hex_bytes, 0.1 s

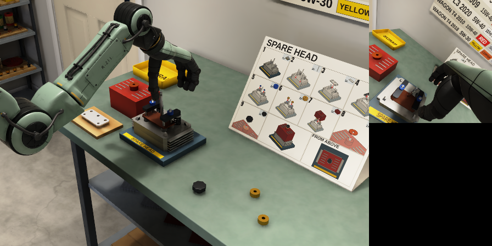R -42 592 1128, 0 100 0, 72 0 69, 78, tips 20 7 149, 27 105 150, 5 105 150, -16 105 145. Base. Camera 785, 0 53 85, 100 0 0

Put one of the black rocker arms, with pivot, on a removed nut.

7F07FD87880080080051E800800800800800800800800800800800800800800800
